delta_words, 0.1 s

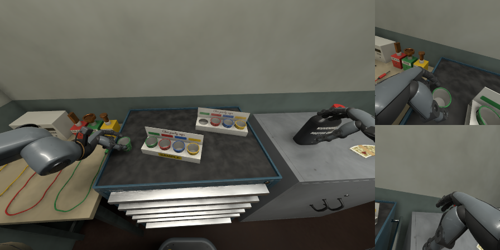R 481 308 319, -18 84 52, 45 -40 80, 88, tips 16 -6 123, 28 99 124, 6 99 125, -17 98 121. L -280 412 332, 60 72 35, 60 -11 -79, 34, tips 17 -12 124, 27 -81 125, 6 -44 75, -13 -41 67. Camera 464, 0 69 73, 100 0 0

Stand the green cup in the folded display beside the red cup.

R near 1 tipaway 0 open 1t500500500i500500500m500500500r500500500 L right 2 down 4 away 1 tipaway 0 close 1t500497500i500503500m500500499r500500500
